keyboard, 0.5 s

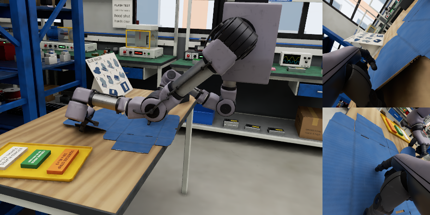R -14 485 1307, -5 100 2, -64 -1 -77, 73, tips 15 -13 123, 26 106 124, 5 44 74, -11 40 67, -27 38 59. L -331 469 1171, -24 85 47, -14 45 -88, 29, tips 15 -16 108, 24 -76 109, 5 -44 74, -11 -40 66, -27 -38 59. Base. Camera 498, 1 30 95, 100 -4 0

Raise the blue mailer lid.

R> x2 thumb 1 1 0 L> d18 r47 s1 i15 e5 j12 x1
